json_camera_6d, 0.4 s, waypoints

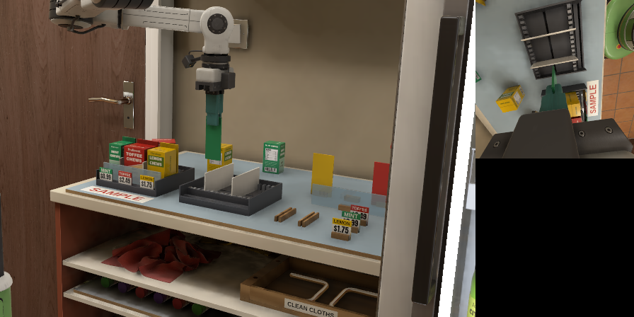R -56 -91 1504, -3 97 22, -49 18 -85, 3. Base. Camera 436, 4 -97 -22
{"arm": {"position": [-0.056, -0.091, 1.504], "rotation": [0.871, 0.139, -0.472, -0.491, 0.179, -0.853], "gripper": 0.003}, "base": [0.000, 0.000, 0.000]}

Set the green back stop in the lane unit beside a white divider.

{"arm": {"position": [-0.060, -0.088, 1.507], "rotation": [0.871, 0.142, -0.471, -0.490, 0.179, -0.853], "gripper": 0.000}, "base": [0.000, 0.000, 0.000]}
